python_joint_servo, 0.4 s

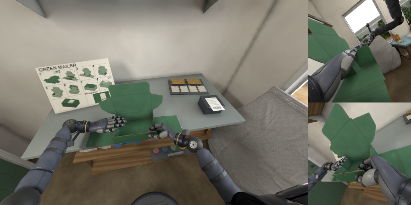R joints -10 20 -14 115 74 -37 23, 426 -39 896, 1 97 -26, 100 0 1, 6, tips 16 40 123, 21 61 124, 4 61 124, -13 61 121, -27 62 109. L joints 25 31 -22 71 111 -83 -85, 492 157 845, -7 -61 -79, -7 79 -60, 27, tips 43 -107 75, 26 -144 97, 4 -153 102, -18 -145 98, -39 -124 84. Torso joints 712. Base. Camera 125 -14 1427, 70 -11 -70, -16 -99 0
right.servo_j([-0.183, 0.347, -0.243, 2.000, 1.284, -0.650, 0.399])
right.gripper.move(0.006)
right.move_thumb(0.016, 0.040, 0.123)
right.move_index(0.021, 0.061, 0.124)
right.move_middle(0.004, 0.061, 0.124)
right.move_ring(-0.013, 0.061, 0.121)
right.move_little(-0.027, 0.062, 0.109)
left.servo_j([0.444, 0.544, -0.387, 1.237, 1.941, -1.446, -1.476])
left.gripper.move(0.027)
left.move_thumb(0.043, -0.107, 0.075)
left.move_index(0.026, -0.144, 0.097)
left.move_middle(0.004, -0.153, 0.102)
left.move_ring(-0.018, -0.145, 0.098)
left.move_little(-0.039, -0.124, 0.084)
torso.move(0.712)
base.move(0.000, 0.000, 0.000)

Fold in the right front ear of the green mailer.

right.servo_j([-0.194, 0.330, -0.241, 2.020, 1.213, -0.645, 0.455])
right.gripper.move(0.000)
right.move_thumb(0.017, 0.057, 0.116)
right.move_index(0.021, 0.056, 0.122)
right.move_middle(0.004, 0.058, 0.123)
right.move_ring(-0.013, 0.059, 0.121)
left.servo_j([0.455, 0.530, -0.416, 1.179, 1.915, -1.461, -1.471])
left.gripper.move(0.034)
left.move_thumb(0.059, -0.099, 0.079)
left.move_index(0.027, -0.143, 0.097)
left.move_ring(-0.018, -0.145, 0.097)
left.move_little(-0.043, -0.114, 0.094)
torso.move(0.711)
